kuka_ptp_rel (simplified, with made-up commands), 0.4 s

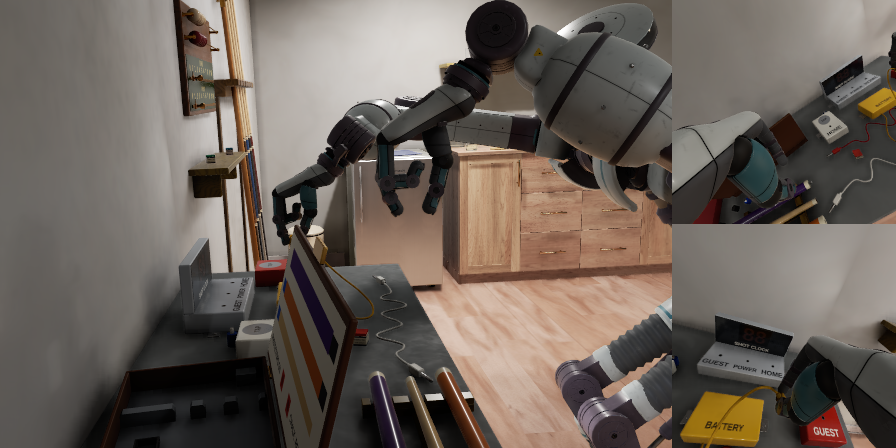R joints 136 17 -97 92 59 -72 94, 852 142 138, 9 21 -97, 99 -15 5, 0, tips 19 43 153, 25 70 155, 9 56 78. L joints 34 86 34 110 81 -88 24, 607 580 284, 0 0 -100, -99 -12 0, 13, tips 21 -34 153, 23 -82 155, 9 -54 93. Torso joints 284. Base. Camera 652 1478 441, 7 -98 -20, -100 -7 -4

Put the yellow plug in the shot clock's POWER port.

R: PTP_REL {A1 -5.28, A2 -0.03, A3 4.43, A4 -6.08, A5 -3.10, A6 13.26, A7 4.81}
L: PTP_REL {A1 0.05, A2 -0.04, A3 0.08, A4 -0.01, A5 0.01, A6 -0.09, A7 -0.03}
